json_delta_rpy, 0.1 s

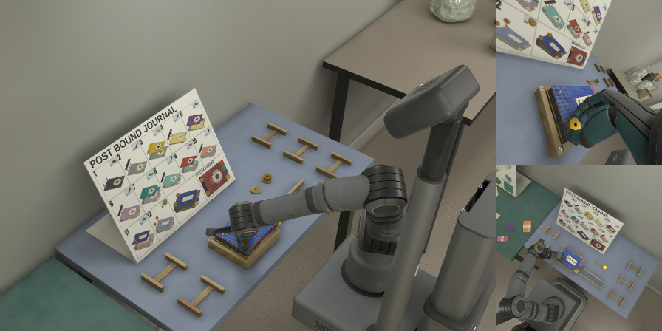R 348 165 66, 0 0 -100, 50 -86 0, 25, tips 13 21 104, 18 59 105, 3 59 105. Base. Camera -306 1083 1264, 44 -63 -64, -80 -60 4

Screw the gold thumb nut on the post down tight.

{"arm": {"position": {"x": -1.3, "y": 0.5, "z": -1.1}, "rotation": {"roll": 0.0, "pitch": 0.0, "yaw": 10.7}, "grip": 0.34, "middle": {"middle_x": 1.0, "middle_y": 0.3, "middle_z": 0.0}}}
